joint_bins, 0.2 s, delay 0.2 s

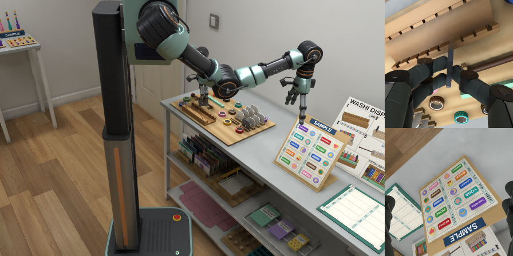R joints 41 -16 72 -13 -114 -85, 594 -113 306, 0 0 -100, 0 100 0, 126, tips 0 -75 146, 12 74 147, -12 74 147. L joints -33 39 117 30 -73 -65, 280 366 109, 10 0 -99, -14 99 -2, 0, tips 0 9 145, 12 -7 146, -12 -8 146. Torso joints 905. Base. Camera 115 -1217 943, 6 84 -55, 100 -5 4

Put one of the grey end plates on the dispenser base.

128 128 128 128 128 128 255 128 128 128 128 128 128 128 128 128 106 147 128 126 155 172 0 128 128 128 128 128 128 128 128 128 128 128 128 128
